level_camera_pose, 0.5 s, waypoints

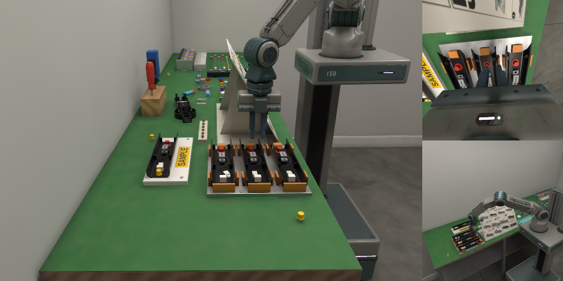R 124 375 890, 0 100 0, 100 0 -1, 17. Base. Camera 446, -1 40 91, 100 1 0
R531594472500600500600500499017 B500500500

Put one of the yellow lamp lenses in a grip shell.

R487591473500600500600500499017
